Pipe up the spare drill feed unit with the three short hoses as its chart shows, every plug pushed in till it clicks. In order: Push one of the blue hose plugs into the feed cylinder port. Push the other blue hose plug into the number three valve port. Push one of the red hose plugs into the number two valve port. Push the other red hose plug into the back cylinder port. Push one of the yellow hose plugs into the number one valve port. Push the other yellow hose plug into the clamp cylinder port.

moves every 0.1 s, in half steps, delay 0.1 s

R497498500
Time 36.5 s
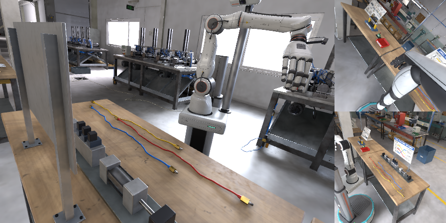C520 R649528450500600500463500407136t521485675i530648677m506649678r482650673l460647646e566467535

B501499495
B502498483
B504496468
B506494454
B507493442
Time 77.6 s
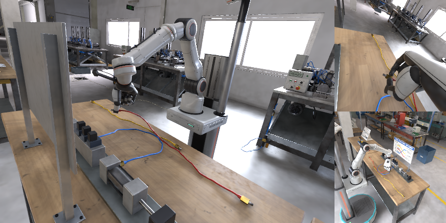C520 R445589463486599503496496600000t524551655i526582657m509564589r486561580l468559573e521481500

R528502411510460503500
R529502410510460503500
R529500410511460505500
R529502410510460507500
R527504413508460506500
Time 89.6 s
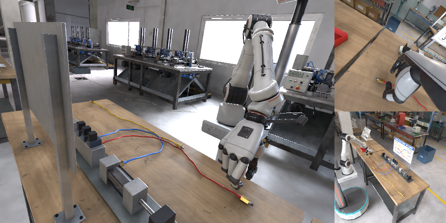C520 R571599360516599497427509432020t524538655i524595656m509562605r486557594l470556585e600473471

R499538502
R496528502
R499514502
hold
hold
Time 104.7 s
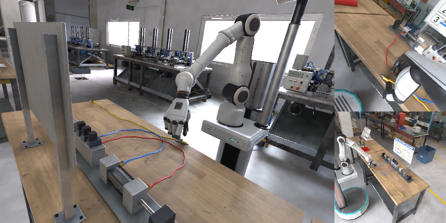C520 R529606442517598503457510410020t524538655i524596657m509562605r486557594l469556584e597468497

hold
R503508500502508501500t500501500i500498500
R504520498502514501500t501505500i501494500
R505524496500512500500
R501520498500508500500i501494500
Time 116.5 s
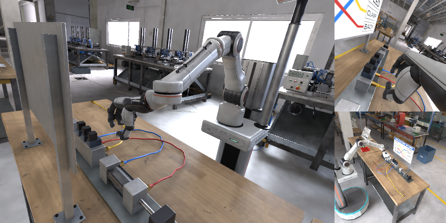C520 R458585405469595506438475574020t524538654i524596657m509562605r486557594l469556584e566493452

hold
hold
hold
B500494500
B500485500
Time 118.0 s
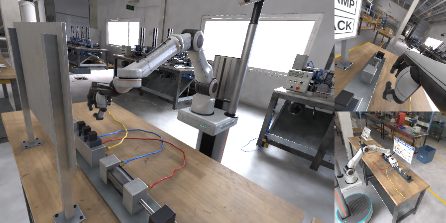C520 R418585446469595507438475574020t524538654i524596657m509562605r486557594l469556584e525493493

B500442500
B500448500
B500456500
B500465500
B500475500
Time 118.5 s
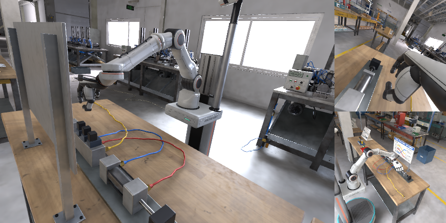C520 R399585465469595506438475574020t524538654i524596657m509562605r486557594l469556584e507493512

B500485500
hold
hold
hold
hold
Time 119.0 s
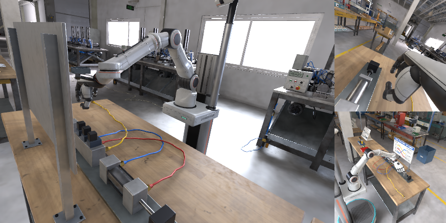C520 R397585467469595507438475574020t524538654i524596657m509562605r486557594l469556584e504493515

hold
R496498519498508499500
R493500540497518498500
R488502561494528495500
R484502575493538492500
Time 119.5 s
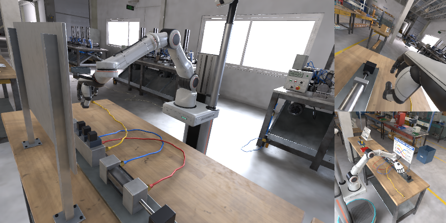C520 R396585474471596508447477582020t524538654i524596657m509562605r486557594l469556584e502494516

R478502591493544492500
R477502599492548494500
R479502603489550495500
R479502603489550495500
R480502602491550496500
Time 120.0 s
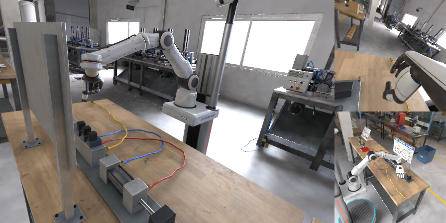C520 R391586498480598509483487598020t524538654i524596657m509562605r486557594l469556584e494496521

R480502602490550497500
R479504603490550500500
R479502606490550500500
R480504605490550500500
R480504605489550502500
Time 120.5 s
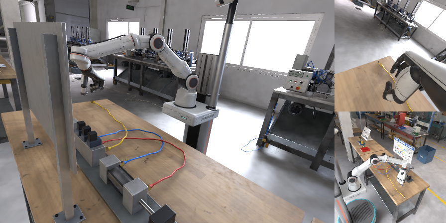C520 R385588529485599506534499594020t524538654i524596657m509562605r486557594l469556584e481502533

R482510603490550503500
R484516597489548505500
R488534578491544506500
R491546556494536505500
R496554532496526502500
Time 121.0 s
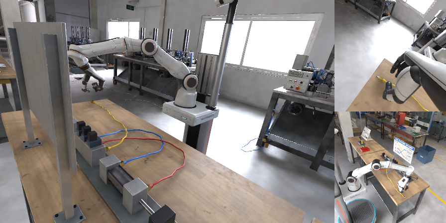C520 R381595551484599504570509571020t524538654i524596657m509562605r486557594l469556584e471510545

R499550514499514502500
R502544504500506503500
R502530501
R503514500
hold
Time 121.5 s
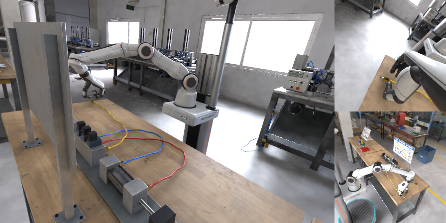C520 R380606553483598504575510566020t524538654i524596657m509562605r486557594l469556584e468514545

hold
hold
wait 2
R504498501
R506498499
hold
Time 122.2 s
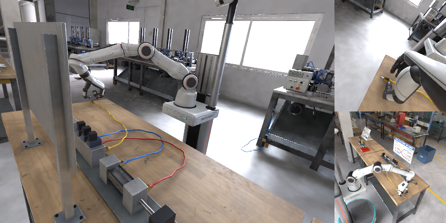C520 R380606553483598504575510566020t524538654i524596657m509562605r486557594l469556584e468514545

hold
hold
R502510501498492499500t500505500i500495500
R502522501498486499500
R502526501500486500500i500495500
R501520498499490502500t501502500i501494499
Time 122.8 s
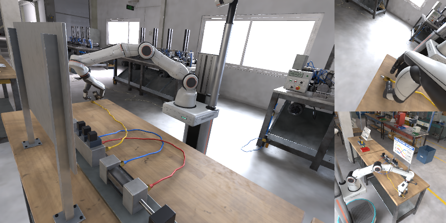C520 R380609553484599503571510570014t524542654i524592657m509562605r486557594l469556584e469513545

R503514500
R502510501t501502500i501495500
R502504501500500500500t500502500i500495500
Rt500503500i500495500
Rt499504500i500495500
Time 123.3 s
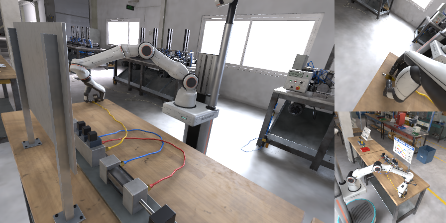C520 R380613553483599502568511573007t525545655i525585657m509561605r486557594l469556584e469513545

Rt500504500i501495500
Rt500504500i501495500
Rt500499500i500499499
Rt500503498i500496497m500500499r500500498l501500499
Rm500500496r500500496l501501497
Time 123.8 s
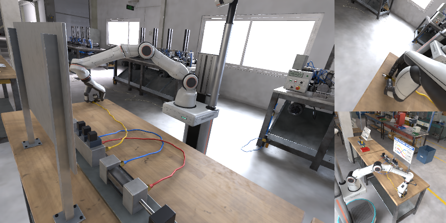C520 R380613553483599501568511573002t524548655i526581658m509561605r486557594l469556584e469513545

Rt501504499r500500496l501501496
Rt501504499m500500496r500501496
Rt501505498i501496499m500500496r500501497l500500497
Rm500500496r500501497l500501497
Rt501506498i501495499m500500496r499501497l500501497
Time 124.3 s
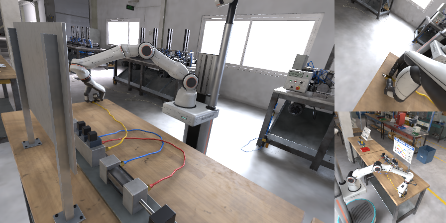C520 R380613553483599502568511573001t524549654i526580656m509562599r486558588l470557579e469513545

Rt501507498i501494498m500501497r499501497
R503498500t501508497i501493497m500501497r499501497l500501498
R505486494m500501497r500501497l500501498
R507472488
R509454481500496500500t501509496i501491496m500501497r500501497l501500498
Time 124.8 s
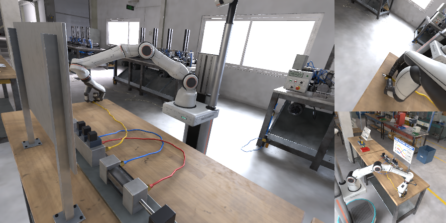C520 R381611552483599501568511573001t525549655i526579657m509563593r486559583l469559575e470512545

R512440474500490500500
R518428461503478500500t501510496m500501497r500501497l500501498
R524424451504466498500
R532436432504460498500
R540452415504458498500
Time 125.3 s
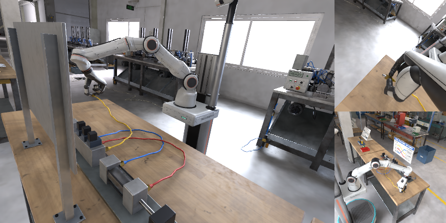C520 R385594542483599499552509585001t524549655i526579657m509564590r486560580l469560573e480499540

R545474404504456498500
R548488401503456500500
R549496402503458500500
R549498402503458500500
R549500402503458500500
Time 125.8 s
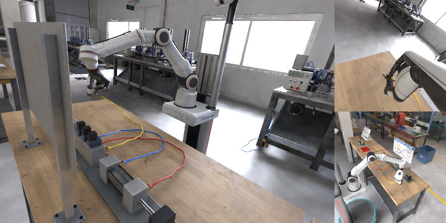C520 R397589515485599496513506599001t524549655i526579657m509564589r486560580l469560573e494490531

R548500404503458500500
R548498401501456498500
R546498403500456500500
R549498402500456500500
R548498404502458501500
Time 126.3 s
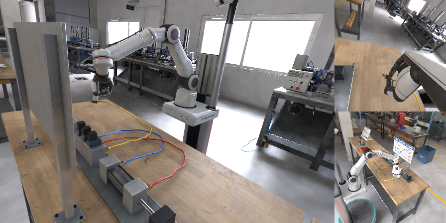C520 R408590490487599494476503597001t524549655i526579657m509564589r486560580l469560573e503487526

R548498401500456503500
R545502401499456502500
R540508408500458500500
R533516415500464500500
R516532430499478502500
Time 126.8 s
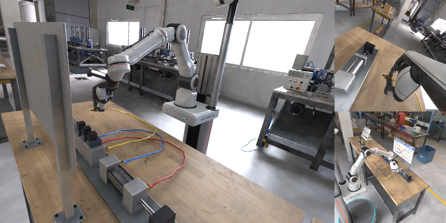C520 R421591460489599492437499577001t524549655i526579657m509564589r486560580l469560573e512487518

R498544449
R484546468
R478536479
R479522485
R482508487
